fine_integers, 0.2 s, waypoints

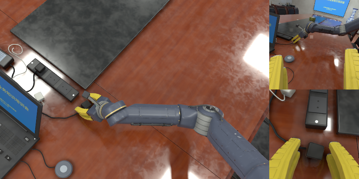R 680 -472 25, 61 -20 -76, -31 -95 0, 57. L 530 74 269, -4 -99 -13, -95 -1 30, 110. Camera 496 -95 1206, 1 -41 -91, -94 -32 13
67950,-47211,2542,28158,-4523,10336,5682,53007,7431,26875,14260,-10845,9015,11012

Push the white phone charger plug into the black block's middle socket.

67526,-47197,4442,28161,-4523,10333,5614,52997,7431,26884,14259,-10847,9016,11015
